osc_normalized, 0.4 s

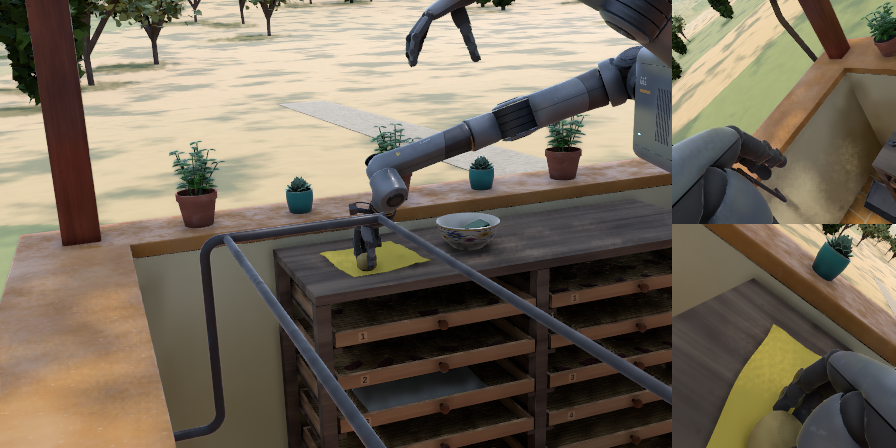R 724 -248 31, 5 2 -100, 34 -94 0, 44, tips 16 15 124, 26 75 125, 6 75 125, -13 40 67. L 555 70 527, 0 0 -100, -100 0 0, 96, tips 17 13 122, 29 -106 123, 6 -107 125, -18 -107 121. Camera 702 1551 602, 5 -97 -26, -100 -4 -5

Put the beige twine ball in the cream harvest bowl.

[0.000, 0.000, 0.000, 0.000, 0.000, 0.000, 0.42, 0.004, 0.010, -0.006, 0.002, 0.001, -0.006, 0.000, -0.031, -0.006, 0.000, -0.003, -0.019, 0.000, 0.000, 0.000, 0.000, 0.000, 0.000, -1.00, 0.000, 0.000, 0.000, 0.000, 0.000, 0.000, 0.000, 0.000, 0.000, 0.000, 0.000, 0.000]
